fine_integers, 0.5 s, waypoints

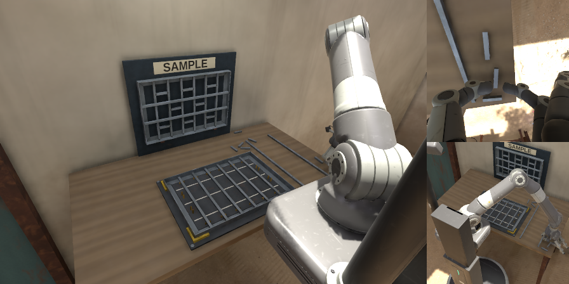R 379 -484 35, -1 -5 -100, -16 -99 5, 18, tips 0 -22 158, 30 122 159, 0 20 160, -30 125 157. Base. Camera -110 457 680, 74 -41 -53, -47 -88 3
37909,-48428,3548,30822,-2516,-146,1812,0,-2192,15822,3034,12201,15941,0,1950,15993,-3034,12450,15722,0,0,0

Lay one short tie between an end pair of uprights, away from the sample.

37993,-48143,164,30781,-2517,-102,1810,0,-2228,15812,3034,12558,15588,0,1958,15985,-3034,12444,15729,-10,0,2
